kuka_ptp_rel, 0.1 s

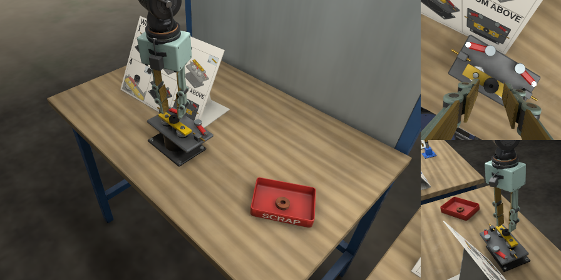R joints 11 41 93 2 44 145, 858 -146 162, 4 2 -100, 39 -92 0, 47. Torso joints 155. Camera 350 -854 802, 51 54 -67, 73 -69 0

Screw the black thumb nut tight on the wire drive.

PTP_REL {A1 1.15, A2 -2.02, A3 3.25, A4 4.39, A5 -3.98, A6 3.80}
GRIP(85.4)
